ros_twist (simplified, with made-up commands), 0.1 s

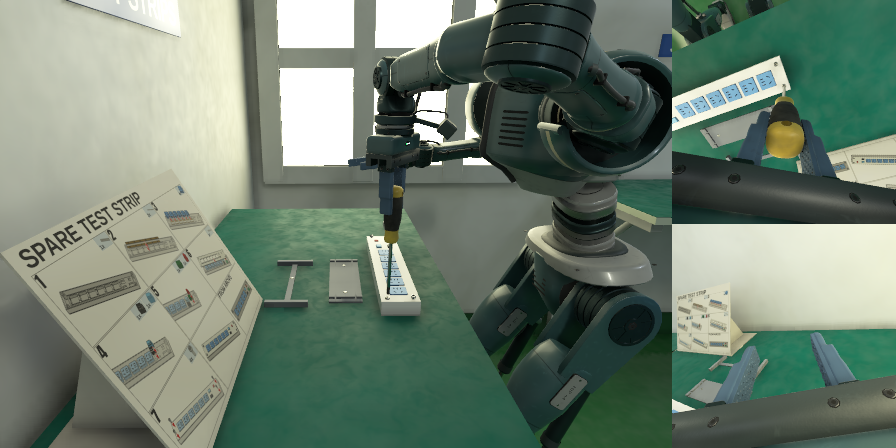R 397 -295 204, 90 44 -6, 44 -90 -2, 58. L 360 153 209, 1 0 -100, 54 84 0, 32. Base. Camera 453 887 402, 0 -96 -30, -100 0 0

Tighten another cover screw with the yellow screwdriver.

right_twist: {linear: {x: 0.000, y: 0.000, z: 0.000}, angular: {x: 0.00, y: 0.00, z: 0.00}}
right_gripper: {position: 0.058}
left_twist: {linear: {x: 0.000, y: 0.000, z: 0.000}, angular: {x: 0.00, y: 0.00, z: 0.00}}
left_gripper: {position: 0.000}
cmd_vel: {linear: {x: 0.000, y: 0.000}, angular: {z: 0.00}}
